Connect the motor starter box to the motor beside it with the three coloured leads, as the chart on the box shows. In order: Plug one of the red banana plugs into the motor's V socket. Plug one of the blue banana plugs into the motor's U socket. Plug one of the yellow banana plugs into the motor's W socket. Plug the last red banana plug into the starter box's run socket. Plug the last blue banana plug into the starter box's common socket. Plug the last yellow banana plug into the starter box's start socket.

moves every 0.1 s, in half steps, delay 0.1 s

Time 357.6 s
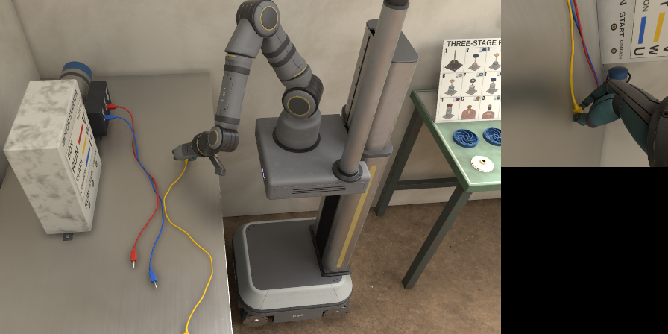C547 R459733476495582557400500491003t512528605i513551606m505536562e508637505

Rt503524489i504477489
Rm500500497
R499494502501496498500m500500497
R499488502504490497500
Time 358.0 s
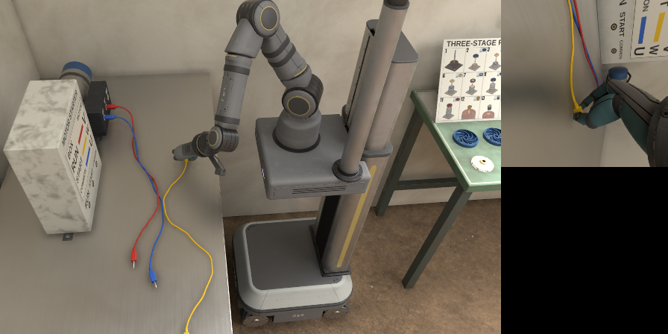C547 R459733476495582557400500491000t513530604i514549605m505537559e508637505

R496478507506478494500i503477489m500500497e533482511
R491468513509470491500e555474511
R480462528510464490500e576466506
R469458540512460490500t504522490m500500498
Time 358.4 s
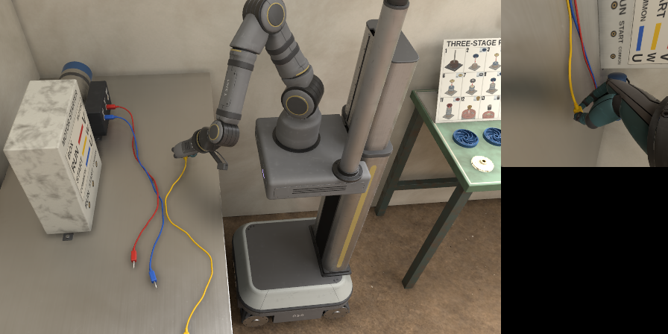C547 R459730477491580559402503480000t512530604i513549605m506537556e514634506

R459456551512458490500
R454458557510458490500
R452464561510458490500m500501498
R449470561510458490500
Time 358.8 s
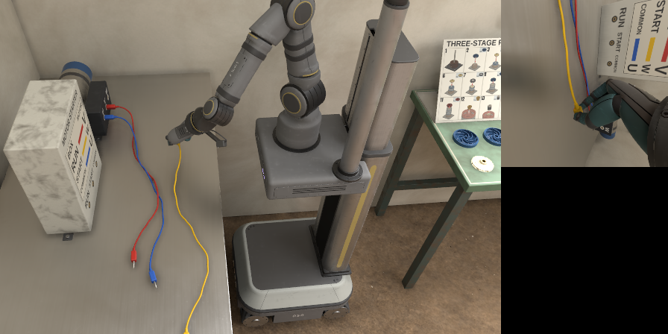C547 R452722485481577561410512457000t512530604i513549605m506537554e531628502

R446478564512458490500
R444486567512456490500
R445492570512456490500
R445496570512456490500
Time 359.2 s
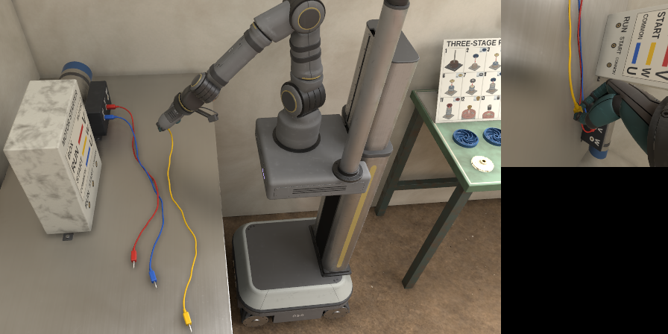C547 R442718497470574560425521437001t512530604i513549605m506538553e534627500

R445496570512458490500
R443496569512458490500
R444494572512456490500
R444494572512456490500
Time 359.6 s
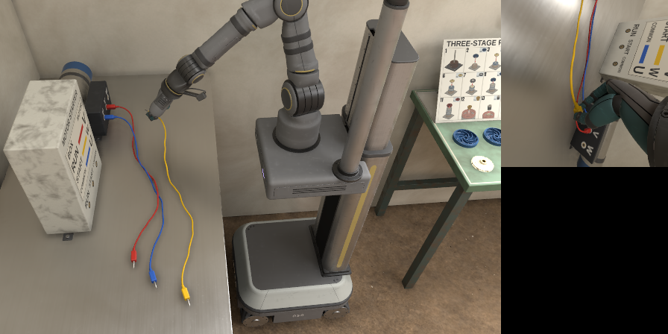C547 R432717509460573556446530422001t513530604i513549605m506538553e527632520

R444498572512456490500
R445502570514456491500
R445508568514458491500
R445514566512458490500
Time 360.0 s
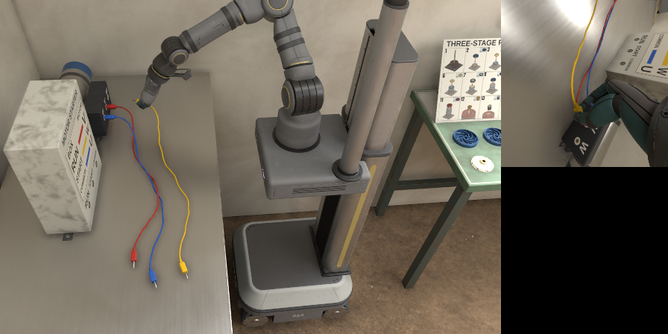C547 R422717522450572549470539413001t513530604i513549605m506538553e522648544

R446518559512458490500
R447522553512458490500
R452522535512462490500
R457520520511468492500
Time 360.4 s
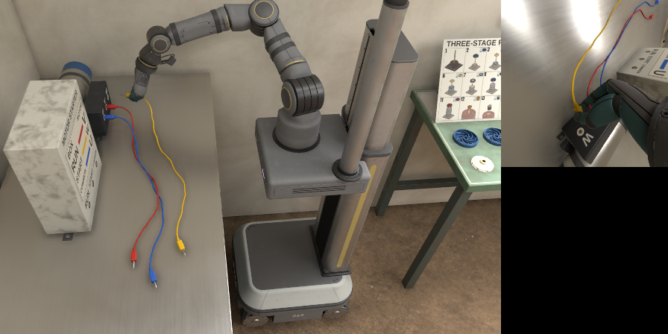C547 R412720533443572540496546411001t513530604i513549605m506538553e513662551

R467512507507478495500
R477506501504488497500
Rt505522491
hold
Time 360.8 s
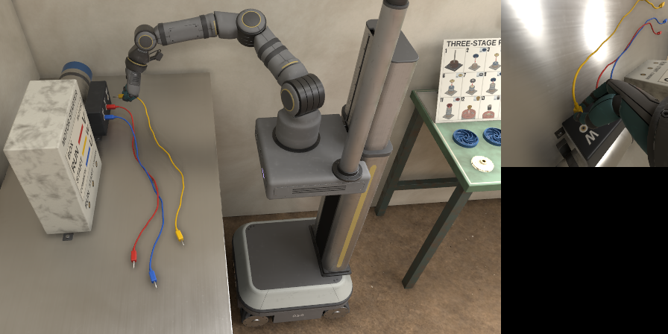C547 R406723535440573534512550414001t513530604i513549605m506538553e505669550

hold
hold
hold
R500500500t500522490
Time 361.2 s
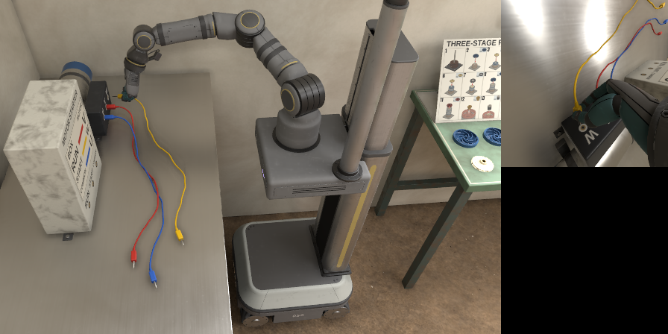C547 R405723535440573534512550414001t516530604i513549605m506538553e505669549

hold
R500500500500500509500e512504511
R498500499498502517500
R500500500498504521500
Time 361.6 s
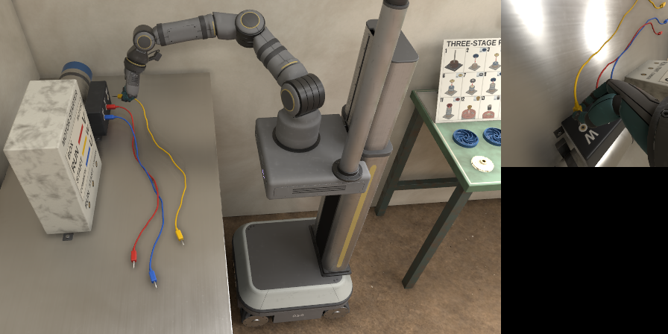C547 R405723535439572534511550414001t515530604i513549605m506538553e505669550

R498498499498504521500
R494498499499502515500
R488500498500502509500
R486500497
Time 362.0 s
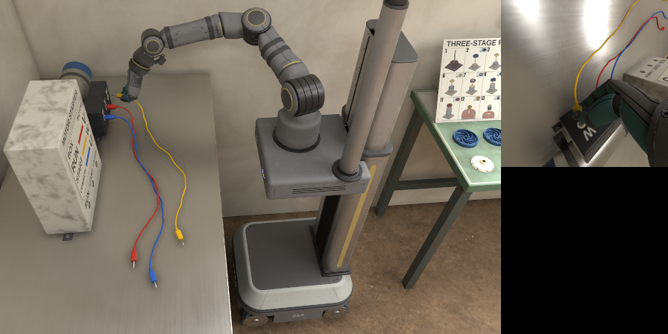C547 R404722535432564534503550413001t515530604i513549605m506538553e510669553

R486500497
R488500498
R489500499t499522491
hold
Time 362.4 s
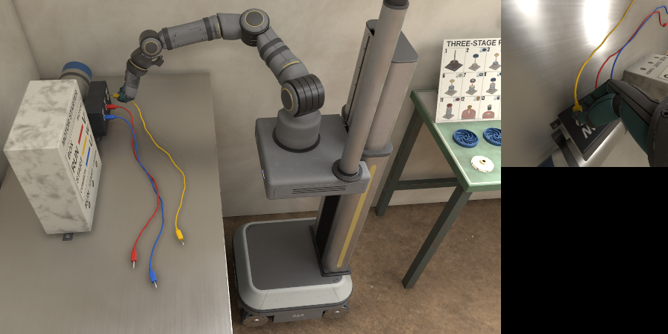C547 R402723535431563535502550413001t516530604i513549605m506538553e508670552

R493498501
hold
hold
R499500502
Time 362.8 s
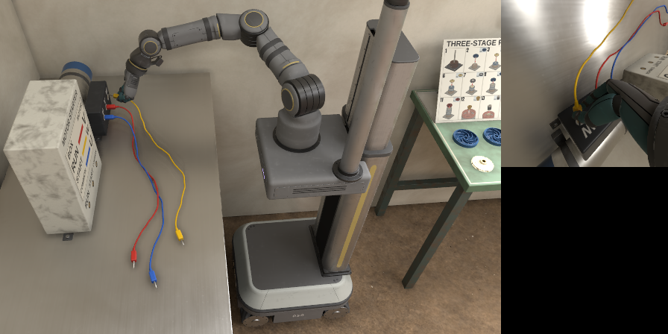C547 R402722535431564535502550413001t516530604i513549605m506538553e508670552

R506500501
R512500502
R517500502
hold
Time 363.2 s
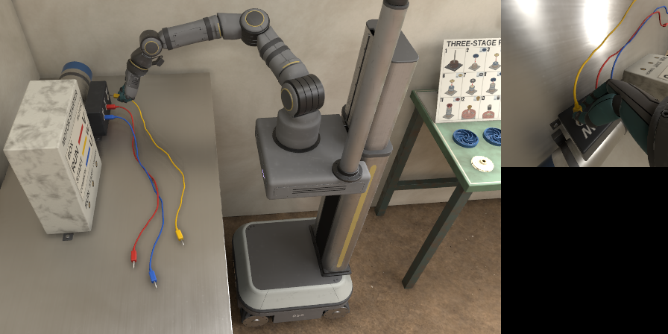C547 R403722535431563535502550413001t514530604i513549605m506538553e509669552

hold
hold
hold
R496500500502492488500
